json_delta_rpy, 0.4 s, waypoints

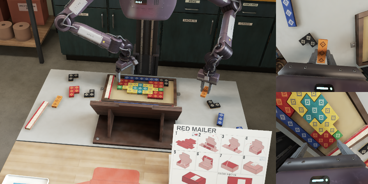R 111 -110 53, 0 0 -100, 77 -64 0, 102. L 210 353 64, 0 0 -100, -37 -93 0, 29. Base. Camera 1594 49 1204, -76 -4 -65, -8 100 2

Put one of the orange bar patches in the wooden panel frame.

{"right": {"position": {"x": 26.1, "y": -73.7, "z": -0.2}, "rotation": {"roll": 0.0, "pitch": 0.1, "yaw": -31.0}}, "left": {"position": {"x": -27.4, "y": -101.5, "z": 1.3}, "rotation": {"roll": -0.4, "pitch": 0.1, "yaw": -18.5}, "grip": 0.22}, "base": {"forward": 0.0, "left": 0.1, "turn_left": 0.0}}
